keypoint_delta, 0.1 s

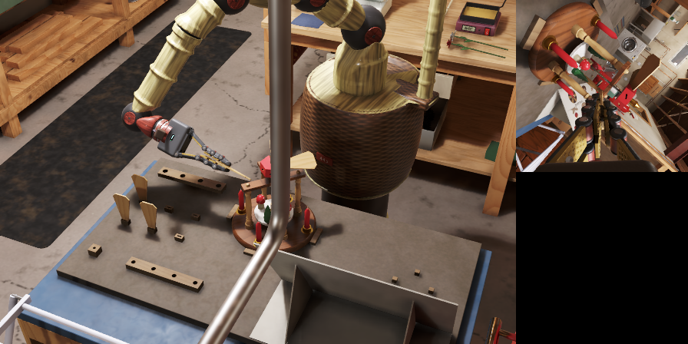R -118 1044 1357, 85 25 -46, 48 -72 50, 2. Base. Camera 1245, -2 62 79, 100 3 0

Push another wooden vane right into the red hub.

R515506519500467486493471480 B500500500
